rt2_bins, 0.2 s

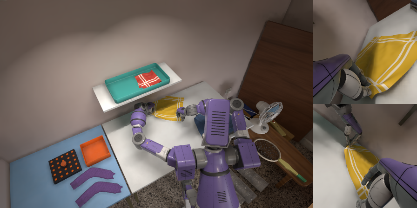R 516 114 103, 1 0 -100, 91 41 1, 34, tips 15 22 124, 21 71 125, 4 71 125, -13 71 122. L 666 328 43, 11 -9 -99, -75 65 -15, 0, tips 16 -39 125, 22 -52 126, 9 -52 126, -13 -47 122. Base. Camera -418 371 1329, 67 -5 -74, -11 -99 -3

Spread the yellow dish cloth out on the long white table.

0 127 130 128 128 128 128 166 128 128 128 128 128 128 128 128 128 128 128 128 127 130 128 128 129 127 255 128 128 128 128 128 128 128 128 128 128 128 128 128 128 128
